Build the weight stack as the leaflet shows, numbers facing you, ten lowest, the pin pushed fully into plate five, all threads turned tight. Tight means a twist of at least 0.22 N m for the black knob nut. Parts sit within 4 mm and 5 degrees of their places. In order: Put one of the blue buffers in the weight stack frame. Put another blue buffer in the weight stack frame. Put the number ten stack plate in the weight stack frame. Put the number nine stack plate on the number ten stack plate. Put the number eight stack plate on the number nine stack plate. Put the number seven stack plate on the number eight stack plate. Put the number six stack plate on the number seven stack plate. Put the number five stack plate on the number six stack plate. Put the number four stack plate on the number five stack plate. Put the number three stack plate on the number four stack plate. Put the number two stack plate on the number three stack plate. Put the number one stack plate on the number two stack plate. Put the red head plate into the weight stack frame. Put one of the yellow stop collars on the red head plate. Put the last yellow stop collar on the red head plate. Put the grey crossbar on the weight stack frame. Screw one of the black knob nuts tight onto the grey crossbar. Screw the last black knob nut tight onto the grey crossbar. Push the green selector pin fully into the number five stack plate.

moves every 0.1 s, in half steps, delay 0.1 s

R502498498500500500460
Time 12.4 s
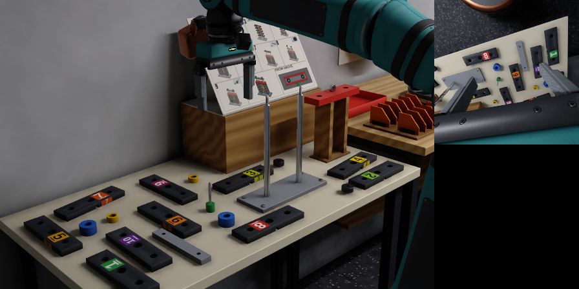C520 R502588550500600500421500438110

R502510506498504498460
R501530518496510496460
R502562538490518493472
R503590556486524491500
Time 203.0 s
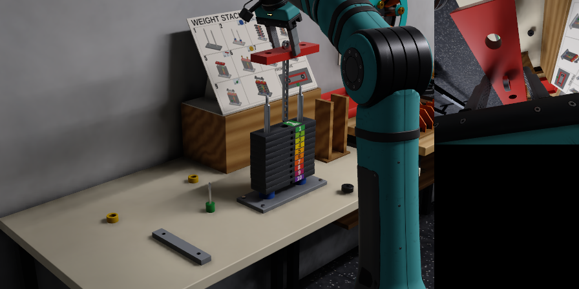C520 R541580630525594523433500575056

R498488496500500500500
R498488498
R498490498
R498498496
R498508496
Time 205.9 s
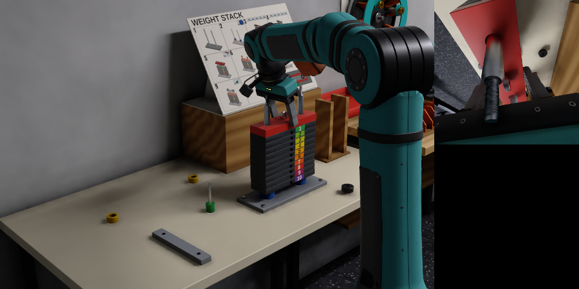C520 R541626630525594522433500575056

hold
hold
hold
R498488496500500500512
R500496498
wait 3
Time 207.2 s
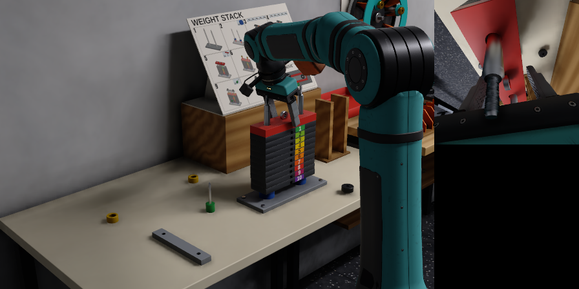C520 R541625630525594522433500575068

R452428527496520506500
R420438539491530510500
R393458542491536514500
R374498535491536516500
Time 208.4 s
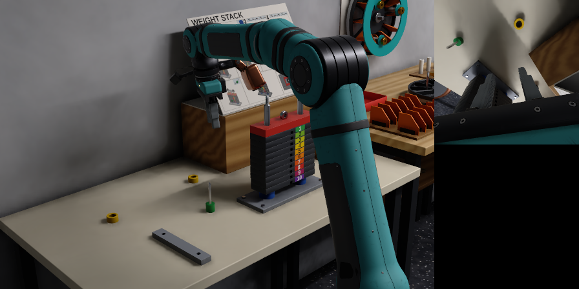C520 R491634644509600502478500598042

R438618540499536512500
R452600535499530510500
R466574526500524508500
R481540515
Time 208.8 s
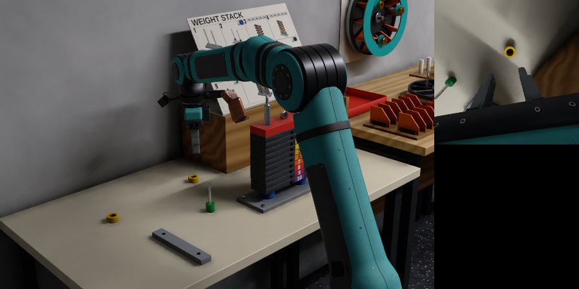C520 R479654651502600499500501600042

hold
hold
hold
R500526498
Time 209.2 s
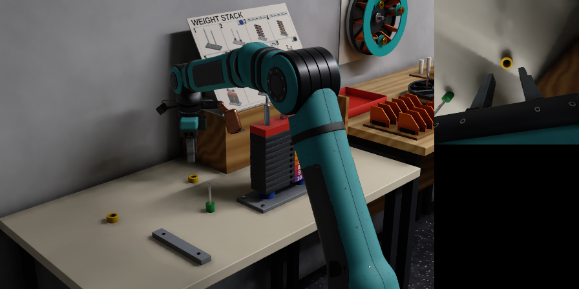C520 R477660653500600500506500600042

R500554498
R500578498
R500580498
R500564498
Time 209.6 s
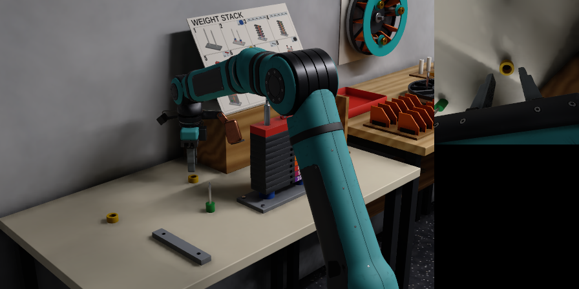C520 R477669653500600499506501600042

R500546498
R500524498
hold
hold
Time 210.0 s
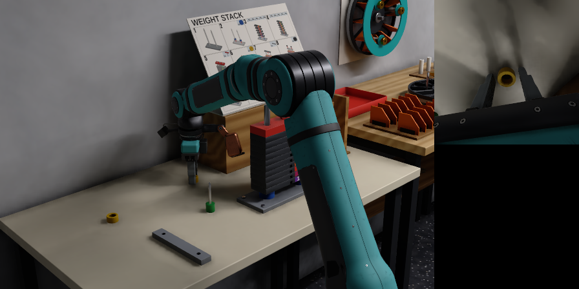C520 R477677653500600499506501600042

R500496498502500500460
R500496498502500500460
R500496498500500500460
R500498498500500500490
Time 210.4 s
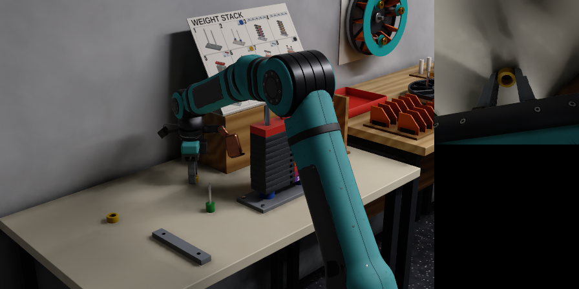C520 R477677653500600500506500600029

R500498498500500500490
R500498498500500500490
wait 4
R502472496
R506444494
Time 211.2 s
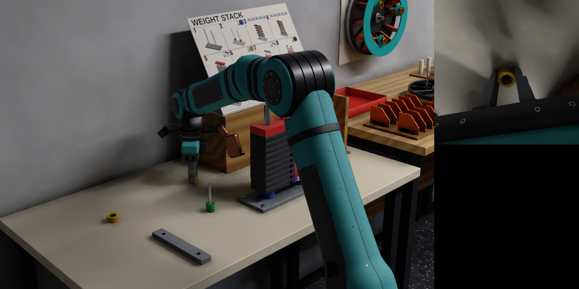C520 R477677653500600500506500600029

R517408487
R527386478
R538366468
R546354463
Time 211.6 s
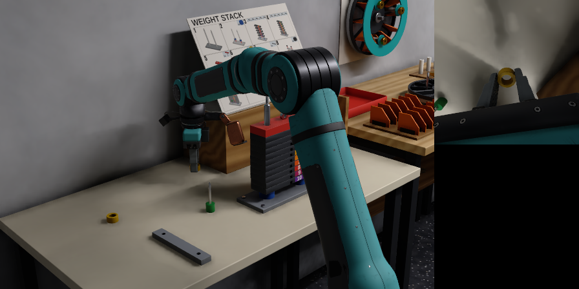C520 R479665651500600500506500600029

R550348461
R550348461500498500500
R550348461
R550350461
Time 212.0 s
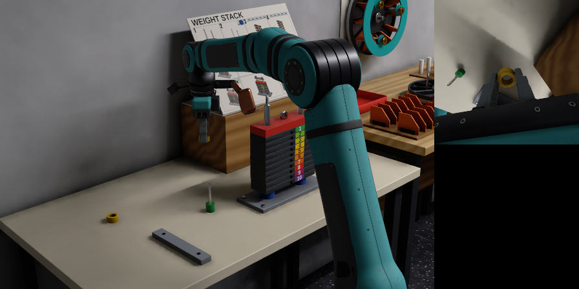C520 R488640645500600500505500600029

R550348461
R552350459
R563356454
R575366446
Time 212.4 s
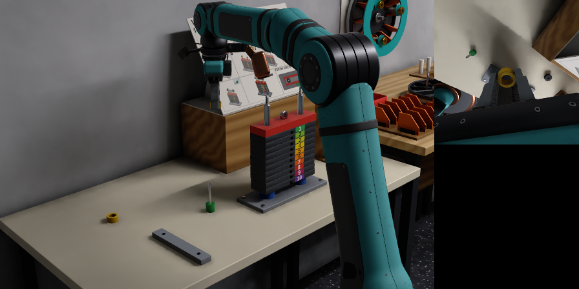C520 R496614639500600500505500600029

R596392438
R612422430
R620468427500502500500
R612508430
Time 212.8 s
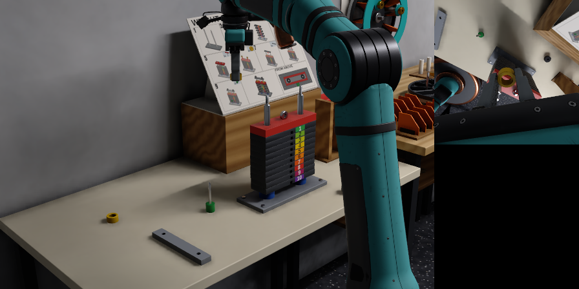C520 R512595629500600500505500600029

R581540447500502498500
R550550467
R523538483
R508518492
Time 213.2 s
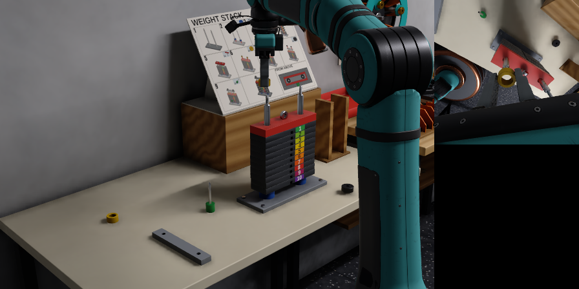C520 R527599620500600500506500600029

hold
hold
hold
R500514496
R500532496
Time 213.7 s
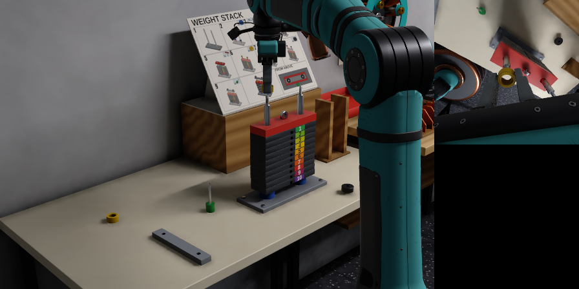C520 R528601619500600500506500600029

R500544496
R500548498
R500552498
R500556498
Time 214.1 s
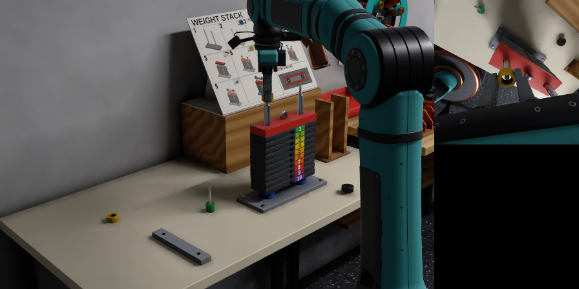C520 R528608619500600500506500600029

R500560496
R500560496
R500550496
R500538498
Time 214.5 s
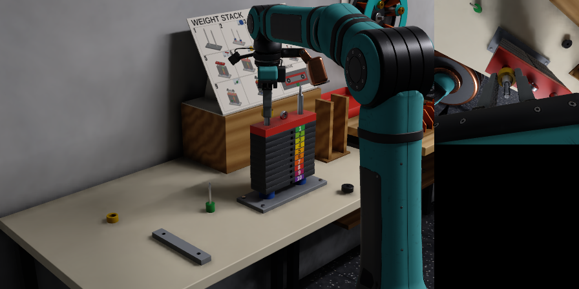C520 R528619619500600500506500600029

R500520498
hold
hold
R500498498
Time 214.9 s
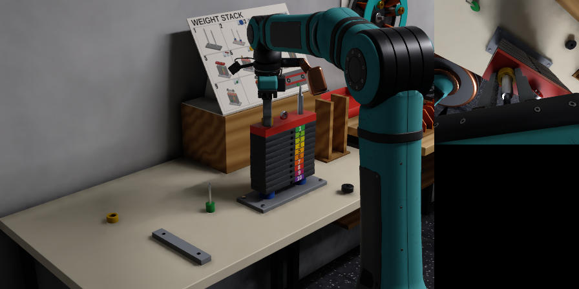C520 R528623619500600500506500600029

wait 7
R500498498500500500515
hold
hold
hold
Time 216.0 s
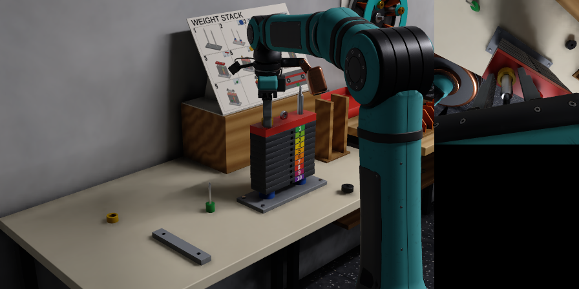C520 R528623619500600500506500600044

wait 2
R496472496
R488450493
R457436485
R421444477500500496500
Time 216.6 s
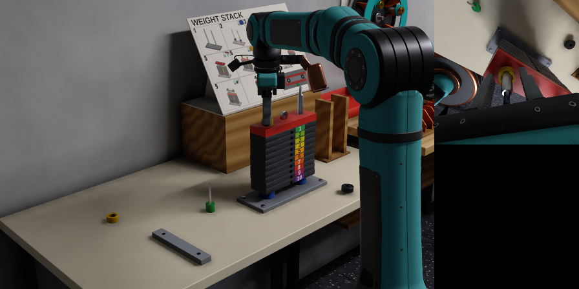C520 R528620619500600500506500600044

R384472469
R362502464500498494500
R354532461500498494500
R352548459500498496500
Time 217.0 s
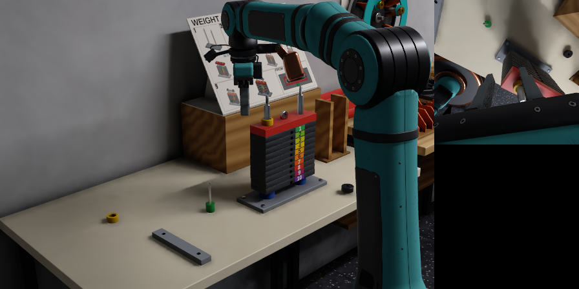C520 R511614615503600500506500600044

R354558459500496498500
R356564459500496498500
R358568462
R358572462
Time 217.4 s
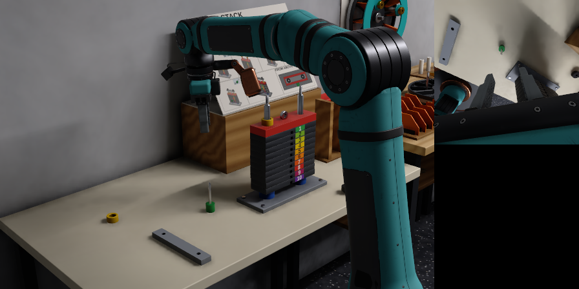C520 R486624608506600500504499600044

R360578464
R362582464500500504500
R364586466500502506500
R368588468500502508500
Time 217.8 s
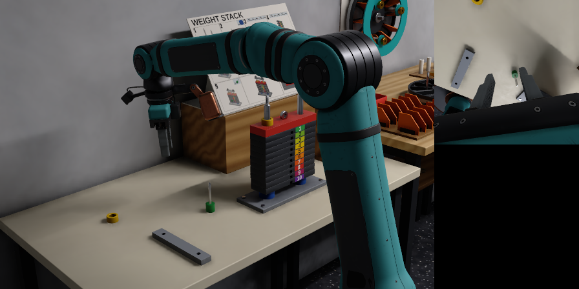C520 R462637602506600501503499600044

R370590468500504508500
R376588471500504508500
R393574474
R419556481500502506500
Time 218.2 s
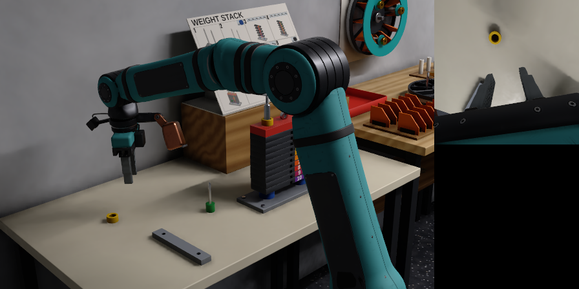C520 R439652597503600500505499600044

R455532489
R480514495
hold
hold
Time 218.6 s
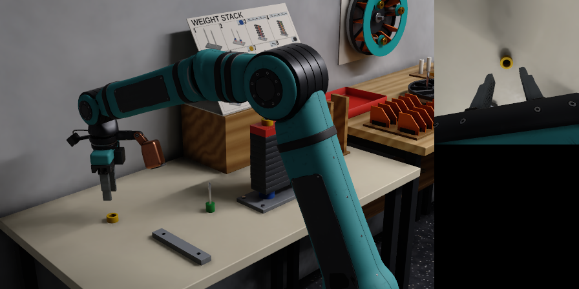C520 R428660594501600500506500600044

hold
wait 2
R506496500
R506496502
hold
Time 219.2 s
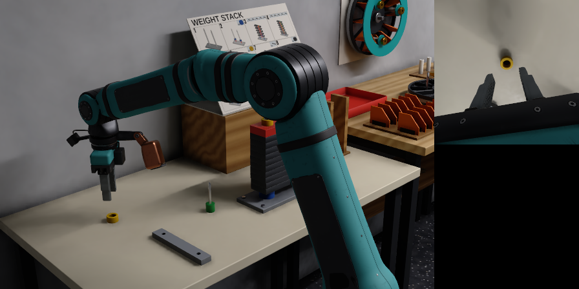C520 R428660594500600500506500600044

hold
hold
R502524498
R502552496
R500578496
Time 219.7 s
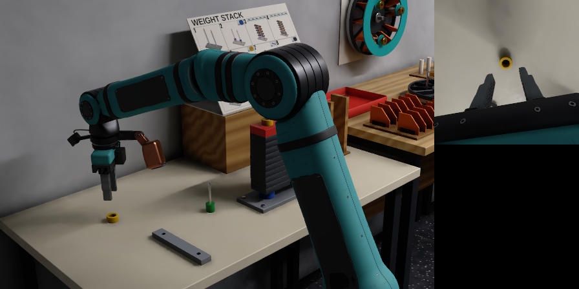C520 R428660595500600500506500600044

R500580498
R502566498
R502546498
R502524498
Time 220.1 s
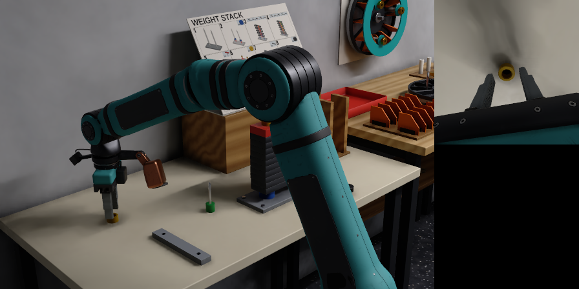C520 R428674594500600500506500600044

hold
hold
R502496500500500502460
R502496500500500502460
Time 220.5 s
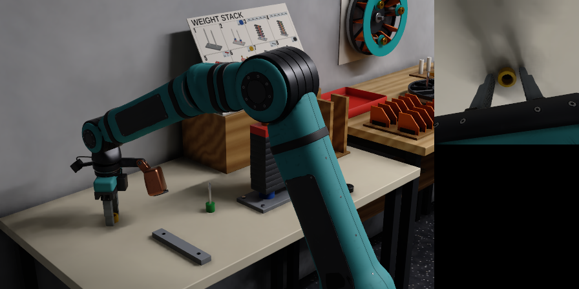C520 R428677594500600500506500600044

R502496500500500500462
hold
hold
hold
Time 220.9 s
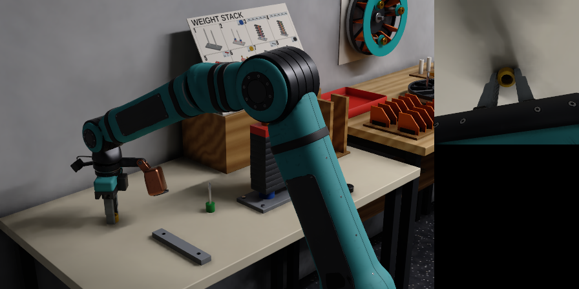C520 R428677594500600500506500600027

R506474500
R514448503
R534416508500502500500
R555400515500504498500
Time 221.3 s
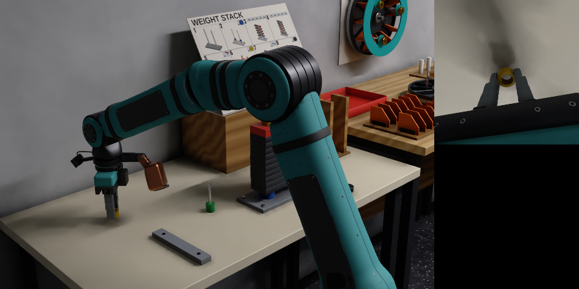C520 R429672594500600500506500600027

R577386523500506498500
R591378527500506498500
R599376528500506496500
R598376530500506496500
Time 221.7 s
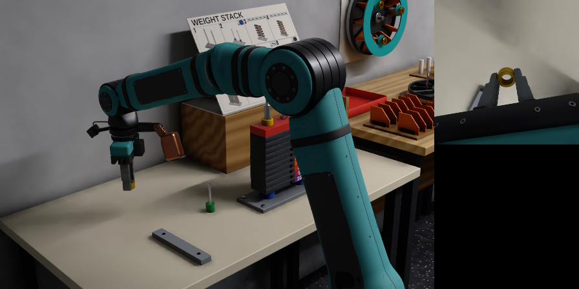C520 R442653598501600500509500600027

R600378530500506496500
R604380532498506496500
R610386535
R614392537500504498500
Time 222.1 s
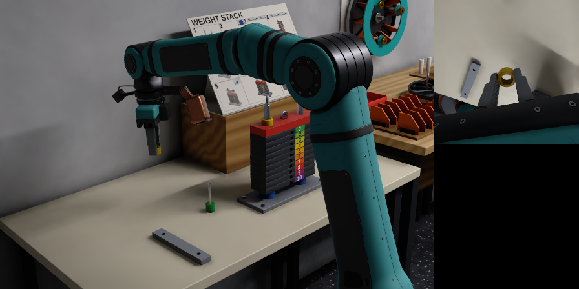C520 R459632604503600499513500599027

R620400541
R624406543
R628412546
R631420548500498500500
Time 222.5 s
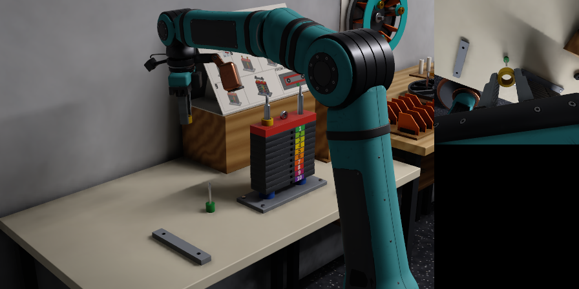C520 R480616611503600500514500599027

R633428550
R637434550500496500500
R637438552502496502500
R639440552502496502500
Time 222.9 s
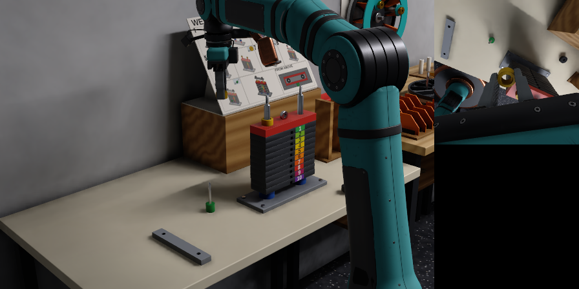C520 R503603620502600499512501599027

R639442552502496502500
R639444552502496502500
R637450554502494502500
R635462554
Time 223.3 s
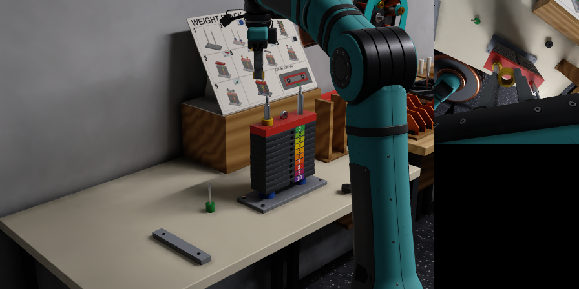C520 R526594629500600500510500600027

R629498552500494500500
R615534549
R584560537500496498500
R551562521
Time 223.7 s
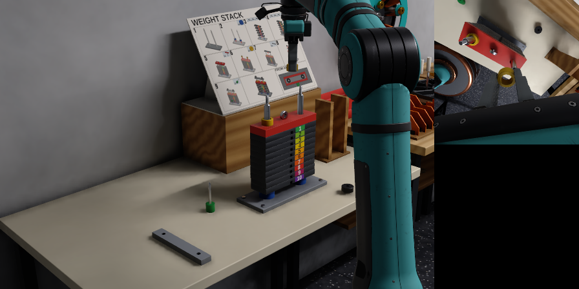C520 R548594638499600500507500600027

R522544507
hold
hold
R500498498
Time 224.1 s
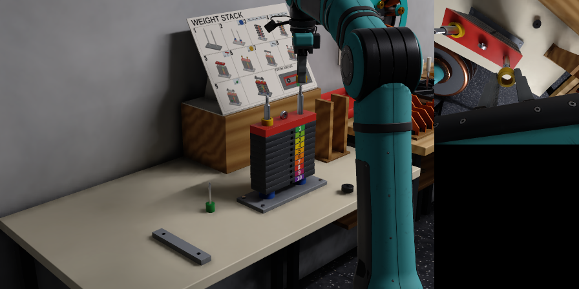C520 R553601640500600500506500600027

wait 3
R498498496
hold
R496496494
R498496496
hold
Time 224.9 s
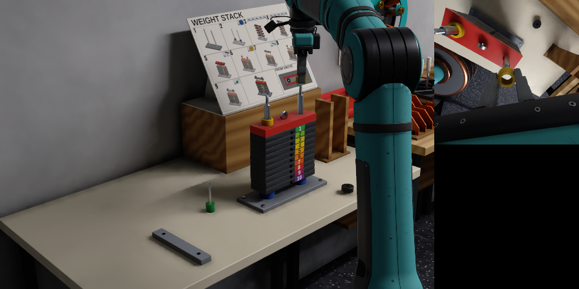C520 R552602640500600500506500600027

hold
R500514498
R500530496
R500544496
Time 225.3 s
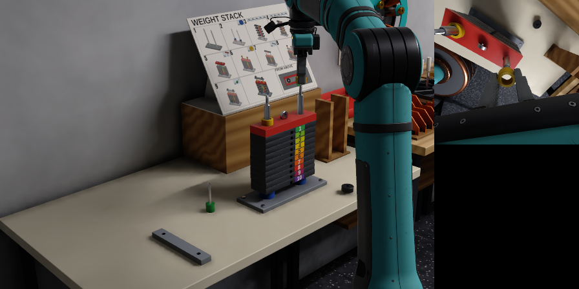C520 R552603640500600500506500600027

R500548496
R500550498
R500554498
R500560498
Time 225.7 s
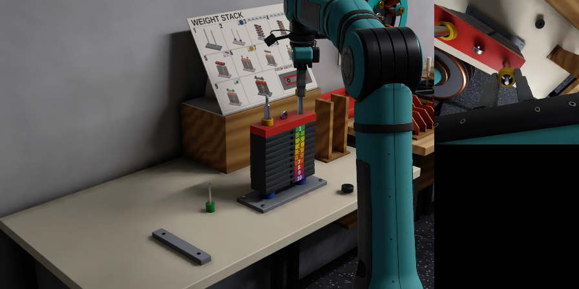C520 R552611640500600500506500600027

R500560498
R500552496
R500538496
hold
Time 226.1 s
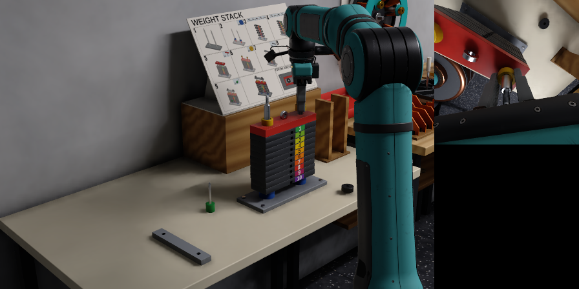C520 R552622640500600500506500600027

R500506496
hold
hold
R500498498
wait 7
R500498498500500500517
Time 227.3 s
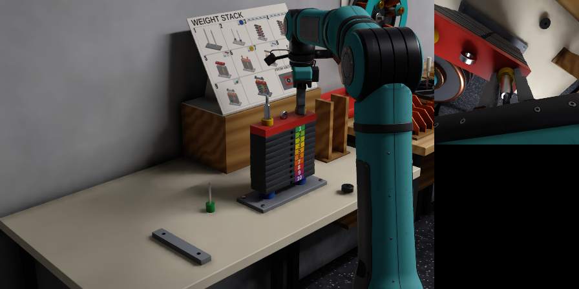C520 R552623640500600500506500600027

hold
hold
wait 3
R498472496500498500500
R494446494500496500500
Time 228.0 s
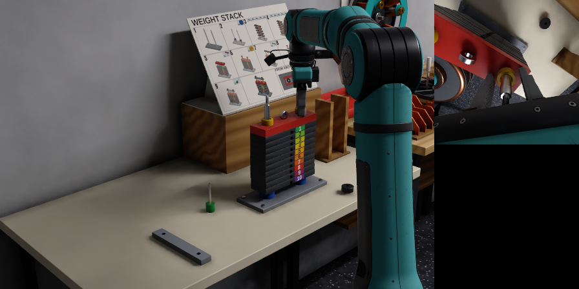C520 R552623640500600500506500600044

R483414487500488498500
R467398478500476496500
R444388465502458494500
R423390451502444494500
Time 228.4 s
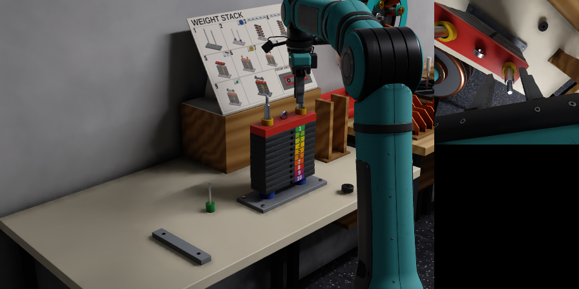C520 R550612639501600500500500600044

R406418436500430498500
R396452424498422504500
R393486414495416510500
R391508409493416514500
